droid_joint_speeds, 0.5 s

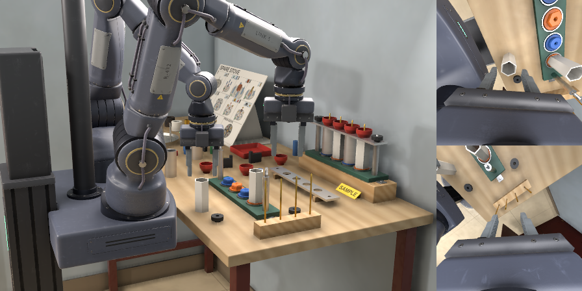R joints 10 8 12 107 -23 68 -51, 392 -271 207, 0 0 -100, 88 -48 0, 49. L joints -84 42 -38 117 16 46 105, 266 -56 110, 0 1 -100, 93 -38 0, 54. Torso joints 506. Base. Camera -245 -1334 549, 39 89 -26, 92 -40 0

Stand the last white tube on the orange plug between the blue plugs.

[0.00, 0.00, 0.00, 0.00, 0.00, 0.00, 0.01, 0.56, 0.02, 0.03, 0.02, 0.02, 0.02, -0.05, -0.02, 0.51, 0.000, 0.000, 0.000, 0.000]
